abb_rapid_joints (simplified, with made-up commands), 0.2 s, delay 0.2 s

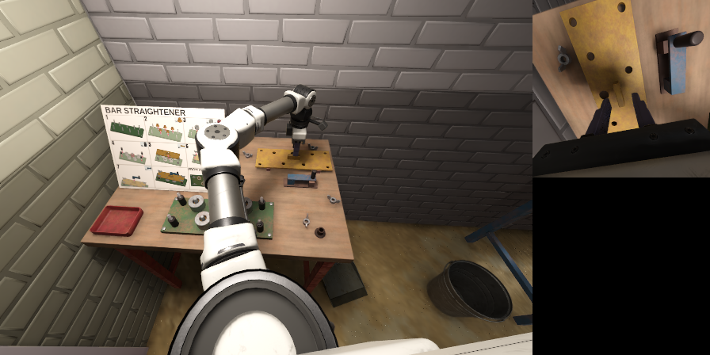R joints -14 92 96 66 85 86 50, 845 -211 82, 0 0 -100, -98 20 0, 37. Torso joints 641. Base. Camera 247 -11 629, 64 -9 -76, -13 -99 0
MoveAbsJ [-13.6,92.4,96.2,66.2,85.3,85.5,49.6], v10, fine, tool0;
g_MoveTo 37.2;
Set_torso [640.9];
Set_base [0.0,0.0,0.0];

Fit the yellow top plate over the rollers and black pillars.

MoveAbsJ [-13.4,91.9,96.7,65.8,86.0,84.6,49.7], v10, fine, tool0;
Set_base [0.1,0.1,0.0];
